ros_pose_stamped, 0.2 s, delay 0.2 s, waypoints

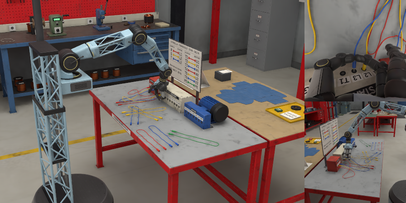R 835 170 46, -4 34 -94, -1 94 34, 0, tips 0 -13 158, 30 95 176, 0 7 161, -30 95 177. Camera -655 -2411 1222, 45 81 -38, 87 -49 0
pose: {position: {x: 0.8355, y: 0.1703, z: 0.0461}, orientation: {x: 0.008, y: -0.985, z: -0.172, w: 0.019}}
gripper: {position: 0.0000}
thumb: {thumb_x: 0.0000, thumb_y: -0.0131, thumb_z: 0.1580}
index: {index_x: 0.0303, index_y: 0.0950, index_z: 0.1763}
middle: {middle_x: 0.0000, middle_y: 0.0073, middle_z: 0.1606}
ring: {ring_x: -0.0303, ring_y: 0.0949, ring_z: 0.1766}

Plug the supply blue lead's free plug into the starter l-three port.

pose: {position: {x: 0.8406, y: 0.1712, z: 0.0440}, orientation: {x: 0.008, y: -0.985, z: -0.172, w: 0.019}}
gripper: {position: 0.0003}
thumb: {thumb_x: 0.0000, thumb_y: -0.0048, thumb_z: 0.1529}
index: {index_x: 0.0303, index_y: 0.0954, index_z: 0.1759}
middle: {middle_x: 0.0000, middle_y: -0.0065, middle_z: 0.1519}
ring: {ring_x: -0.0303, ring_y: 0.0952, ring_z: 0.1762}
